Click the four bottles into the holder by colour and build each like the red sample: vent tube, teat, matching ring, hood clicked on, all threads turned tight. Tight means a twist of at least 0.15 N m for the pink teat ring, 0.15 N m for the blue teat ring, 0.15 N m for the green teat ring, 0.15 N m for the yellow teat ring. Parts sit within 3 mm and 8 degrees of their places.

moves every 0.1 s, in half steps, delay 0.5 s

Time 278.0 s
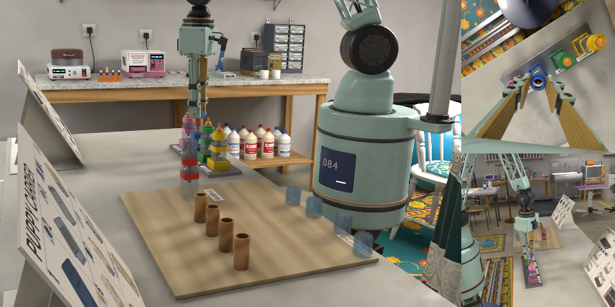C515 R478566621500600500473500404036e525373621

hold
R500502500
R500504500
R500506500
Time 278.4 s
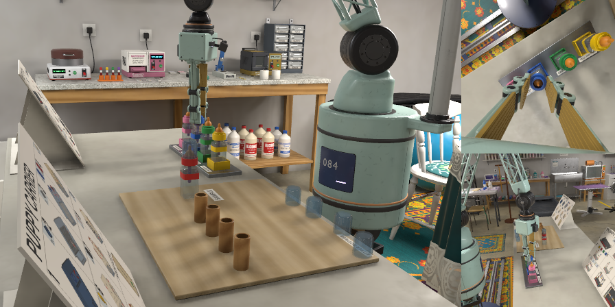C515 R478568621500600500473500404036e522374621

hold
hold
R500500500
hold
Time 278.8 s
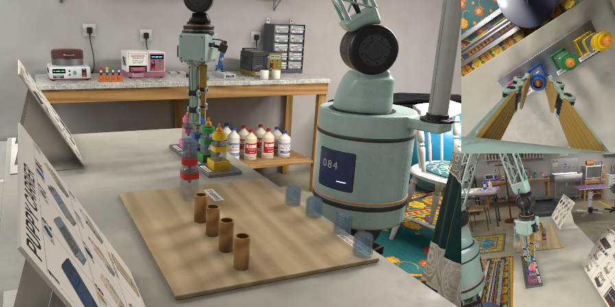C515 R478569621500600500473500404036e521375621

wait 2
R500502500
R500504500
R500504500
R500502500500506500500
R500504500500534500500
R500504500500564500500
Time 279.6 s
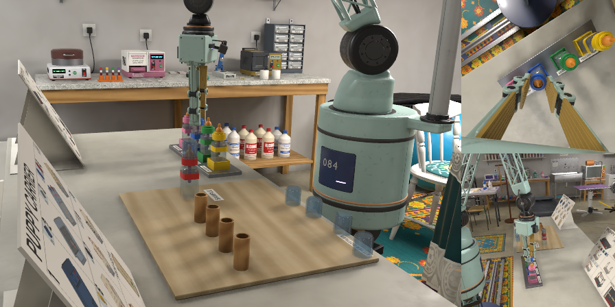C515 R478569621500600500473500404036e520375621

R500504500500578500500
R500504500500582500500
R500504500500584500500
R500504500500584500500
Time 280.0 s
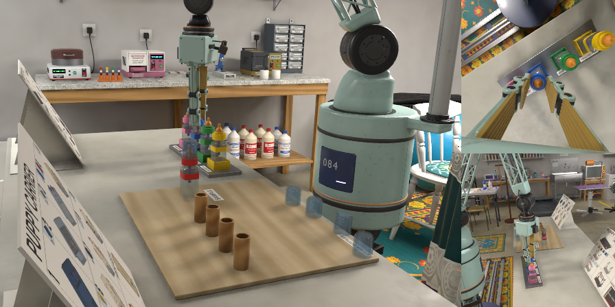C515 R478570621500600500468500405036e520375621

R500504500500582500500
R500504500500582500500
R500504500500582500500
R500504500500582500500
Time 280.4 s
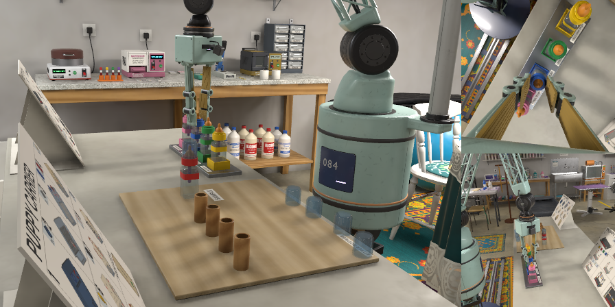C515 R478570621500600500417500444036e520375621

R500504498500582500500
R500504498500584502500
R500504500500584502500
R500504500498580500500
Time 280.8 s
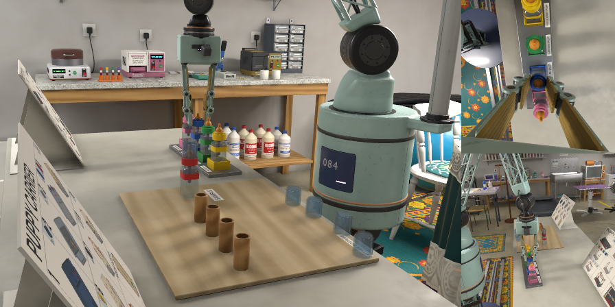C515 R478570621500600500400500502036e520375621

R498504500498580500500
R500504500500580500500
R498502498500580500500
R498502500500580500500
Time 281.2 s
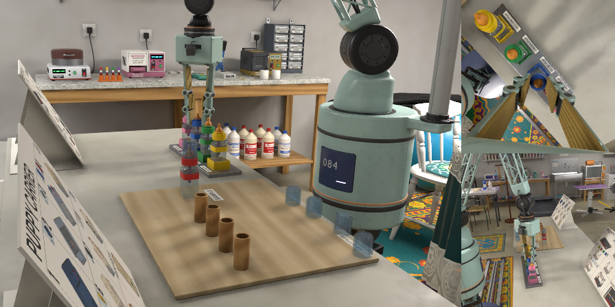C515 R478570621499600500415499553036e520375621

R498502500500580500500
R498502500500580500500
R498502500500580500500
R498502500500578500500
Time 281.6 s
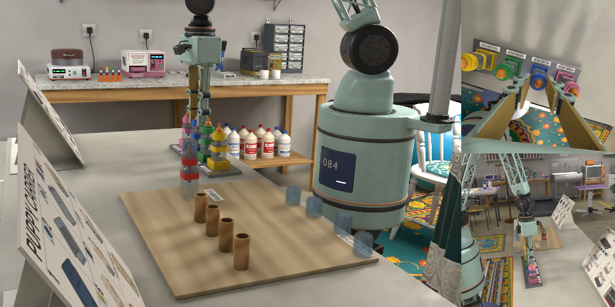C515 R478570621499600500459500591036e520375621

R498502500500580500500
R498502500500582502500
R498502500500582502500
R498502500500582500500
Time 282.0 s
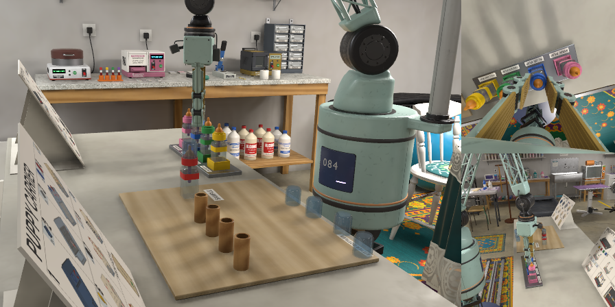C515 R478570620500600500517500598036e520375621

R498502500500582500500
R500502500500582500500
R500502502500582500500
R500502502500580500500
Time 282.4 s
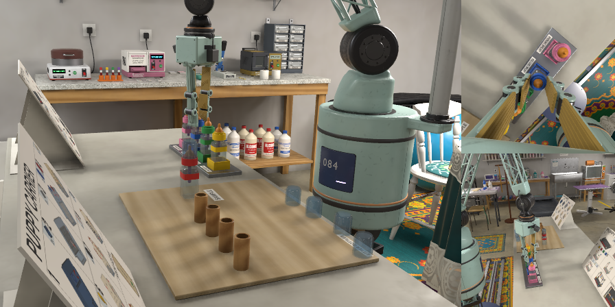C515 R478570620499600500575500566036e520375620

R500502502500582500500
R500502500500582500500
R500502500500582500500
R500502500500582500500
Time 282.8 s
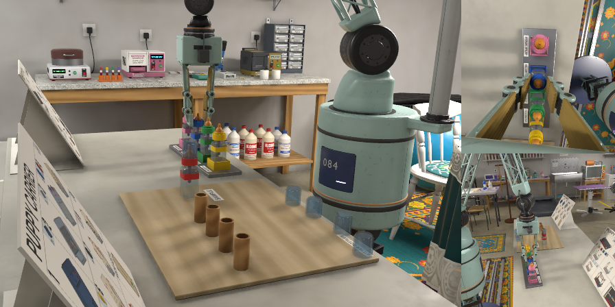C515 R478570620500600500599500510036e520375620

R500502502500584500500
R500502502500584500500
R500502500500584500500
R500502500500576500510
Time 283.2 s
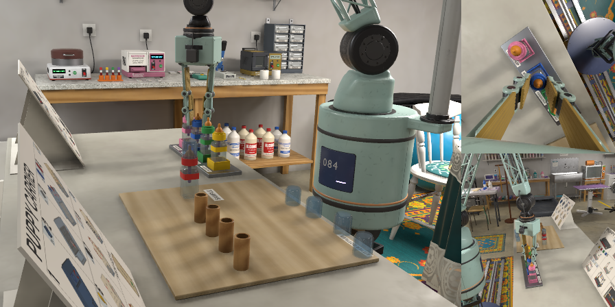C515 R478570620500600500591500458036e519375621

R500502500500546500500
hold
hold
R500500500500490500500
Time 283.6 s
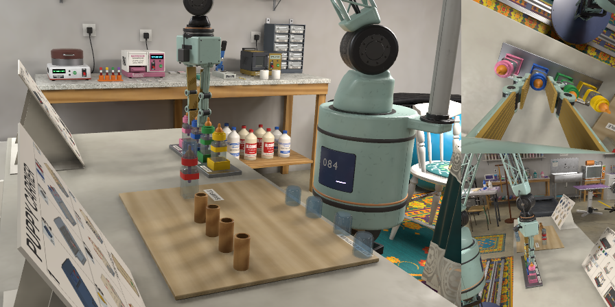C515 R478571620500600500541500409036e519376621

R500500500500460500500
R500500500500430500500
R500500500500418500500
R500500500500418500500
